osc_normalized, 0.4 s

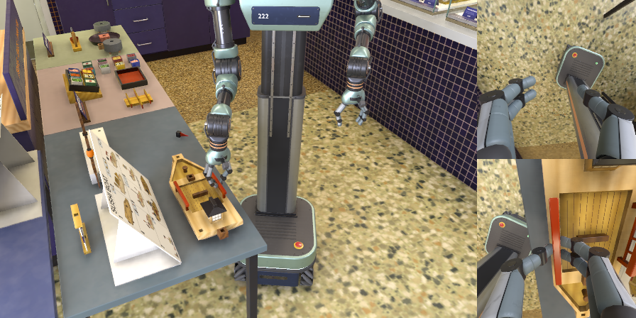R 423 -215 89, 5 -7 -100, 52 -85 8, 5, tips 0 -12 144, 12 10 146, -12 10 146. L 100 278 165, 0 2 -100, 28 -96 -1, 64, tips 0 41 145, 12 -40 146, -12 -40 146. Base. Camera 1543 -3 1024, -80 -10 -59, -10 99 -2

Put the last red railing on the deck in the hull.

[0.010, -0.002, 0.005, 0.000, 0.000, 0.000, 1.00, 0.000, 0.000, 0.000, 0.000, 0.000, 0.000, 0.000, 0.000, 0.000, 0.004, -0.002, 0.000, 0.000, 0.000, 0.000, -0.02, 0.000, 0.000, 0.000, 0.000, 0.000, 0.000, 0.000, 0.000, 0.000, 0.000, 0.000, 0.000]
